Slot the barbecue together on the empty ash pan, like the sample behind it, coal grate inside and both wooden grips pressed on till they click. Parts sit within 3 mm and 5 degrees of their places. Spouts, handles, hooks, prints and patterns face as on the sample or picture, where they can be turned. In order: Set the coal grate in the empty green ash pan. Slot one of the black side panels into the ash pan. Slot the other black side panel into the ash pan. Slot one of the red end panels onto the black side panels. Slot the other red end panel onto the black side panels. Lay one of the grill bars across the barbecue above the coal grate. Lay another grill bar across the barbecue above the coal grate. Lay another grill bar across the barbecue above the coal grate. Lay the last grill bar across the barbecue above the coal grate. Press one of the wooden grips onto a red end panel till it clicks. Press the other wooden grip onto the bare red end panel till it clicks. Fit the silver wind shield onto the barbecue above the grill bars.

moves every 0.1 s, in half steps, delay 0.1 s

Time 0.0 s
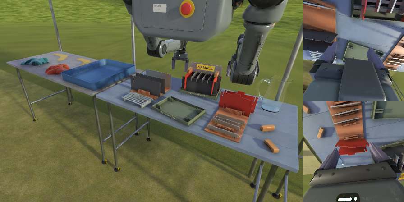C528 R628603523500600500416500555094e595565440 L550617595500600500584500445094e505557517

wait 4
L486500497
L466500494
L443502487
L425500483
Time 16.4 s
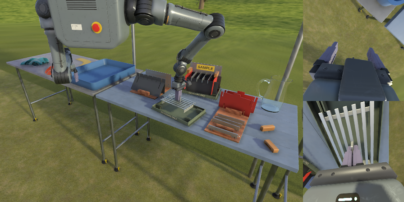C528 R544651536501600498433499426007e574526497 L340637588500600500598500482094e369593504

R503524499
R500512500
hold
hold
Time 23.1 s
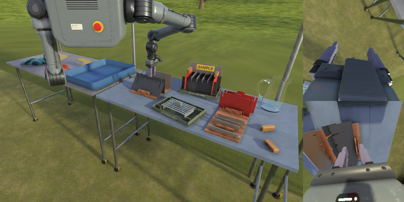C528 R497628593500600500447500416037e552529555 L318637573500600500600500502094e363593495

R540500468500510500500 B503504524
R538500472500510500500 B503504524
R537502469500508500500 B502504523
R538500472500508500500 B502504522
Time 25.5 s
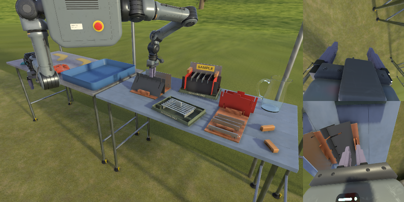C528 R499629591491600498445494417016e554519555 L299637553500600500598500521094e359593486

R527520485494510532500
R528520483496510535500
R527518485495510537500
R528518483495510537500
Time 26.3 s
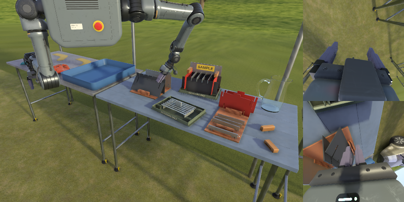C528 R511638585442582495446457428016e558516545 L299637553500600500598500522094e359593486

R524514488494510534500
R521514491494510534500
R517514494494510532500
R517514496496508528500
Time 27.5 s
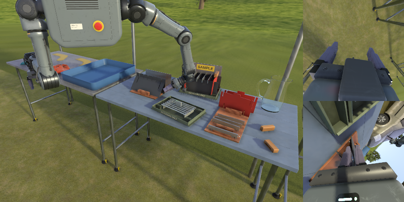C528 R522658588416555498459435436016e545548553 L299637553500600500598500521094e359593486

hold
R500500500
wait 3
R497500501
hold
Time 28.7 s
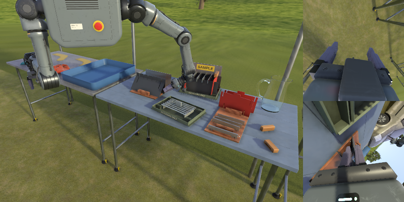C528 R521658589416555498459434437016e544548554 L299637553500600500598500521094e359593486

R481500512
R481500510
R485500511
R491500507
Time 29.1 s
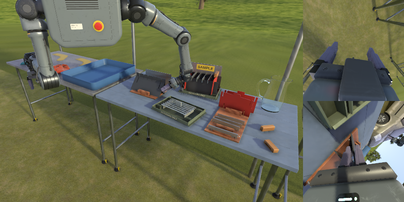C528 R517658591416555498459434437016e543548556 L299637553500600500598500521094e359593486

hold
R500500500
R500500500500500500485
hold
R500500500
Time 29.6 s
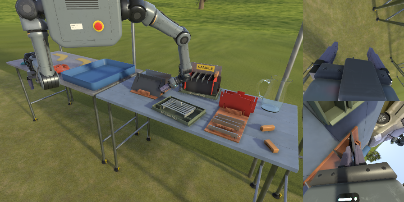C528 R516658592416555498459434437016e543548556 L299637553500600500598500521094e359593486

hold
hold
hold
hold
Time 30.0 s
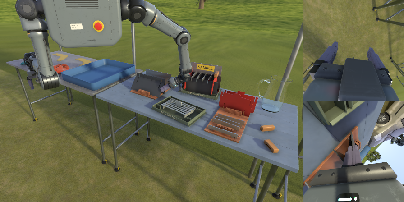C528 R516658592416555498459434437003e543548556 L299637553500600500598500521094e359593486

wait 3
R498498499503500497500
R499496497507500494500
R497494497512500492500
R498492495514500490500
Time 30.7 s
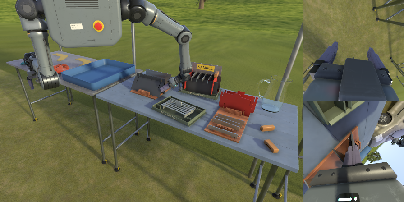C528 R515657592418558501456439434003e546544555 L299637553500600500598500521094e359593486

R498492495517500489500
R498492495519498490500
R498492495519500488500
R498490495517500489500e515468493
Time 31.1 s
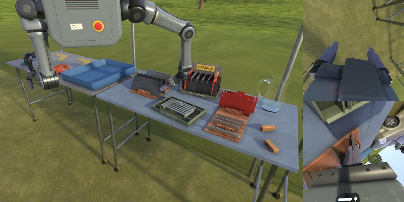C528 R515656590424564508452452426003e550537552 L299637553500600500598500522094e359593486

R498490495517500489500
R498490495519500488500
R498492495519500490500
R498494495519500490500
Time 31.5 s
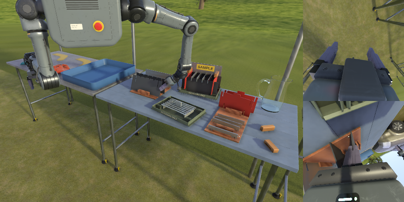C528 R514655589430569517449467421003e553531550 L299637553500600500598500522094e359593486

R498496495519500490500
R496496494519502490500
R496496494519502490500
R496496494519502490500
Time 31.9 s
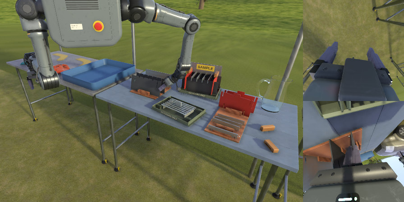C528 R513654587436572526447483417003e555529547 L299637553500600500598500521094e359593486

R498498495519502490500
R498498495518502492500
R497498497514502492500
R499498497510502495500
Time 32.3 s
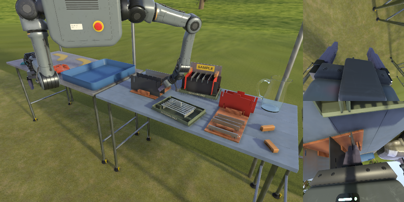C528 R512654586442573536446498416003e555528546 L299637553500600500598500521094e359593486

R500498500
R499500502503500499511
hold
hold
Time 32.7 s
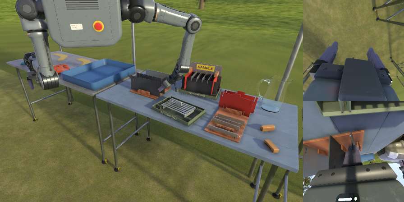C528 R512654586442573537446500416012e555528546 L299637553500600500598500521094e359593486

hold
R499498497
R498488499497500497500
R494476504494500493500
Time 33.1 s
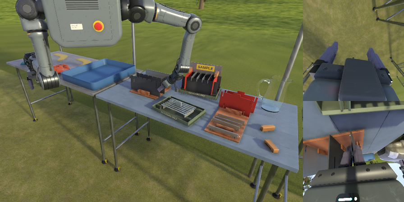C528 R511653586443574537446499416014e556527545 L299637553500600500598500521094e359593486

R489460511492500488500
R480450514490500486500
R477460517487500482500
R478480513485498477500
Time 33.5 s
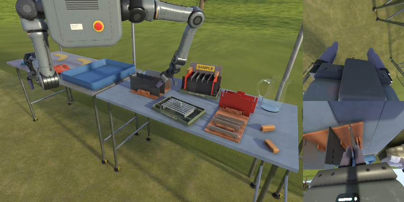C528 R508645589452582531445499416014e558517542 L299637553500600500598500521094e359593486

R475492514485498477500
R472496517485500477500
R469498520485500477500
R466498523485500477500
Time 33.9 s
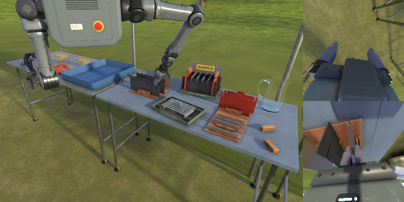C528 R501643593469593520445500416014e557519546 L299637553500600500598500521094e359593486

R460500526484500479500
R458502527484500479500
R455504530485500477500
R454504532485500477500
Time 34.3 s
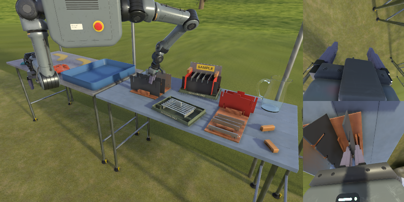C528 R493644598483598511445499416014e551527557 L299637553500600500598500521094e359593486

R454502532485500477500e444534581
R458502527487500478500e439530577
R466500521489498483500
R478502513492500488500
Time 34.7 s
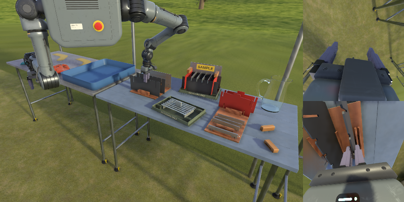C528 R484644604497600501446500416014e539533572 L299637553500600500598500521094e359593486

R491502507496500494500
hold
hold
R500500500500500500486
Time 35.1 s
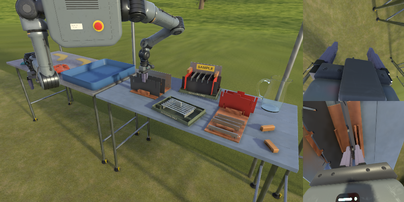C528 R483644605500600499446499416014e537535575 L299637553500600500598500521094e359593486

hold
hold
hold
hold
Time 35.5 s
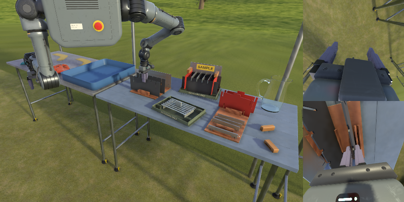C528 R483644605500600499446499416004e537535575 L299637553500600500598500521094e359593486

hold
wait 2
R500484500
R501464498
R504442491
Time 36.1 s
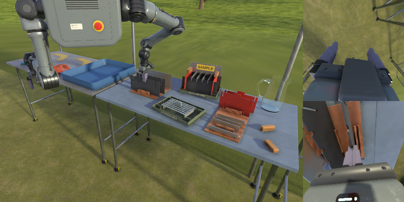C528 R483642605500600499446499416003e538533574 L299637553500600500598500522094e359593486

R507430475500502500500
R518450441500504500500
R527480412
R531498396499504502500
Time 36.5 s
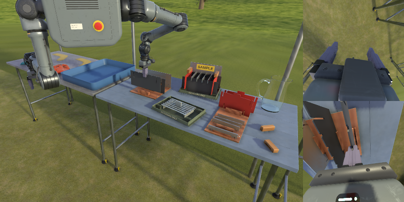C528 R486632593500600500444500417003e546528566 L299637553500600500598500521094e359593486

R530498398499506502500
R531496401
R534496399498504499500
R539496401498506499500
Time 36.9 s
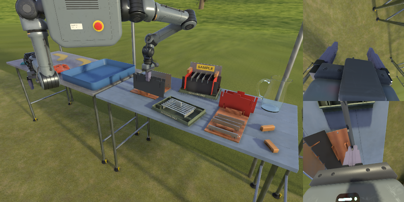C528 R493632570500600500441500419003e554522552 L299637553500600500598500521094e359593486

R546496406498506499500
R557496410498504499500
R564496415498504499500
R569496419500506500500e516436425
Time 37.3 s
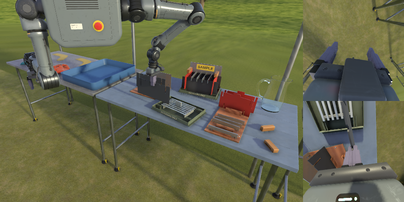C528 R503632553500600499438499421003e560509537 L299637553500600500598500521094e359593486

R572496422500506500500
R575496426
R578496424499504497500
R574496429499506497500
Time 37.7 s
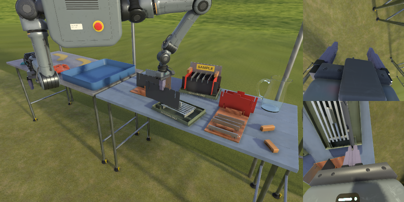C528 R519632536499600500436499423003e561496524 L299637553500600500598500522094e359593486

R567498435
R549504454500502500500
R530508471498502499500
R513506488
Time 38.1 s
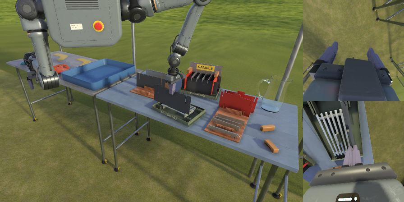C528 R532633524500600500434499425003e560492521 L299637553500600500598500522094e359593486

hold
hold
hold
R503504497505502504500
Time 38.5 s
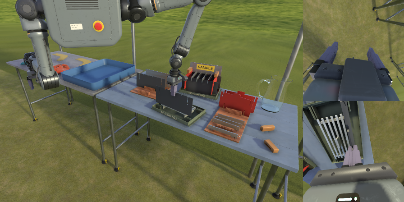C528 R533634523500600499433499425003e560492522 L299637553500600500598500521094e359593486

R507510494507504505500
R507514494505502504500e503510516
R503514497e502514522
R503510497
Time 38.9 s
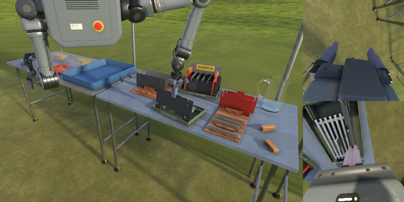C528 R534637522497600503432500426003e561496525 L299637553500600500598500522094e359593486

R506506496
R504506500499500497500
R499510502497500497500
R496516505497500497500
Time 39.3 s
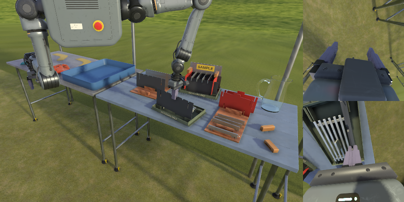C528 R534641522498600501433499426003e561498527 L299637553500600500598500521094e359593486

R497522507498500495500
R498516506
R499508504
hold
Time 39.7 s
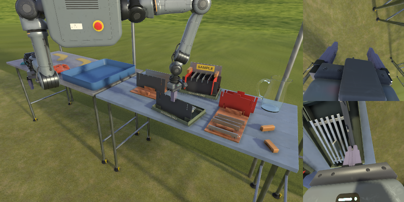C528 R533645522500600500432500426003e561503530 L299637553500600500598500521094e359593486

R501498503
hold
hold
hold
hold
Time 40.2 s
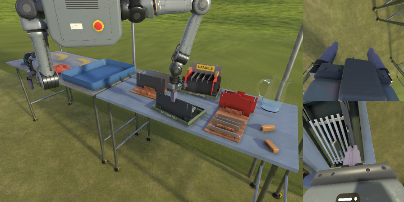C528 R533645522500600499432499426003e561504530 L299637553500600500598500521094e359593486

R501500503500500500517
hold
hold
hold
hold
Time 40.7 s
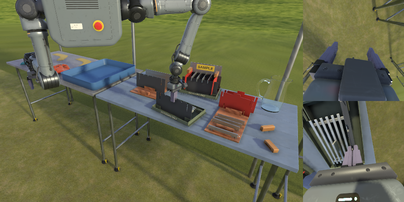C528 R534645523500600499432499426020e561504530 L299637553500600500598500522094e359593486

hold
R499490497
R498472499
R511460511
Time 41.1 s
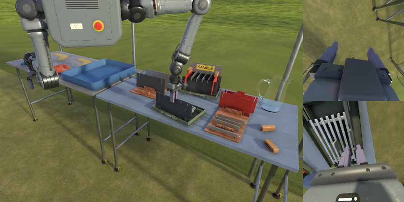C528 R533643522500600499432499426020e561501529 L299637553500600500598500521094e359593486

R527456531
R542470552503500499500
R554498567
R543532555
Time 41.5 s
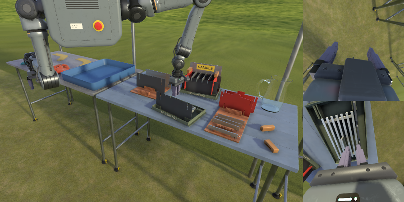C528 R540636531501600501432501426020e560493524 L299637553500600500598500521094e359593486

R522558527
R504570506
R498566499
R500554500
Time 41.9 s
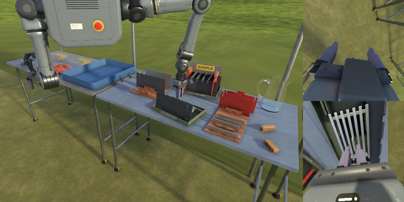C528 R544648536500600500432500426020e561506533 L299637553500600500598500522094e359593486

R500546500
R500532500
R500514500
hold
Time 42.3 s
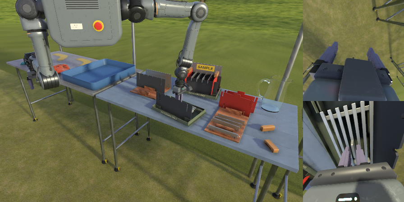C528 R544657536500600500432501426020e560513537 L299637553500600500598500521094e359593486

hold
R500498500500500500480
hold
R500500500
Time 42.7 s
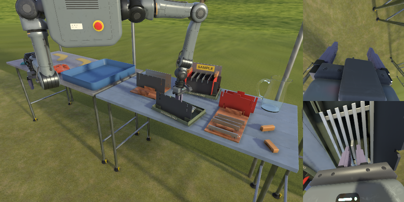C528 R544657536500600500432501426020e560513537 L299637553500600500598500521094e359593486

hold
hold
hold
hold
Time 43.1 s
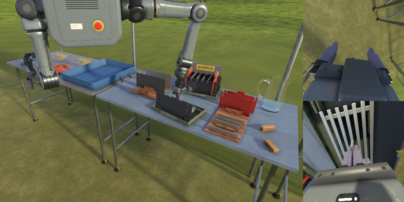C528 R544657536500600500432500426007e560513537 L299637553500600500598500521094e359593486

R500498500
hold
R503498499
R503498497
hold
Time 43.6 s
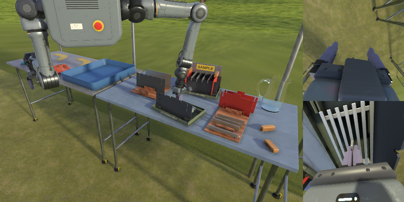C528 R545657536500600500432500426007e560513537 L299637553500600500598500522094e359593486

R501500498
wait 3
R500500500500500500512
hold
hold
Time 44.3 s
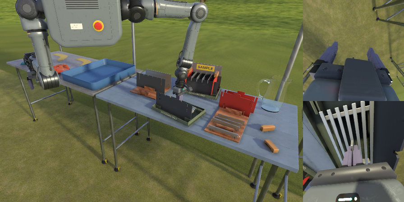C528 R545657536500600500432500426007e560513537 L299637553500600500598500521094e359593486

hold
hold
hold
R500492500
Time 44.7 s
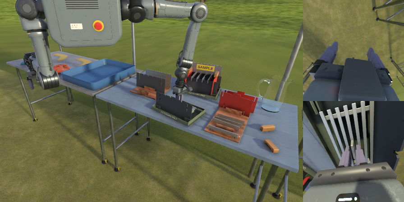C528 R545657536500600500432500426019e560513537 L299637553500600500598500521094e359593486

R500476500
R497456507501498498518
R490438522
R479436544500498500500
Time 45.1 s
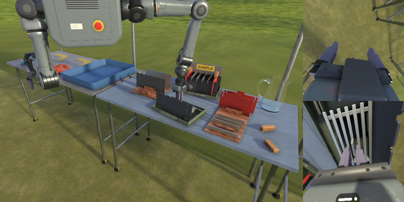C528 R544650537501600501433501426019e561504532 L299637553500600500598500521094e359593486

R469444565499496502500
R460452579499494502500
R458458584500494500500
R459464585500496500500
